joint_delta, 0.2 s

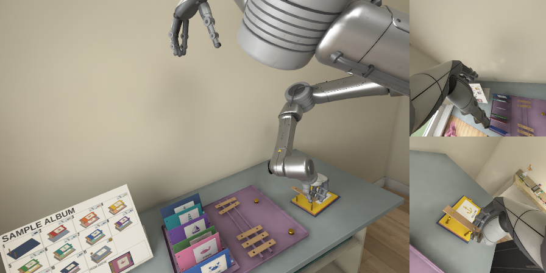R joints 78 28 -102 98 -88 94 24, 404 -112 84, 0 -1 -100, -48 -88 1, 15, tips 16 35 134, 25 66 135, 7 66 136, -11 60 132. L joints 113 43 -58 79 80 -101 59, 691 75 706, 0 0 -100, -100 0 0, 104, tips 9 10 133, 25 -112 135, 6 -113 135, -11 -113 131. Torso joints 809. Base. Camera 379 609 690, 51 -77 -38, -86 -48 -18

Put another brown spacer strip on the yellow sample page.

R500500500500500500499486t501519494i499491497m500491497r500500500 B500500500
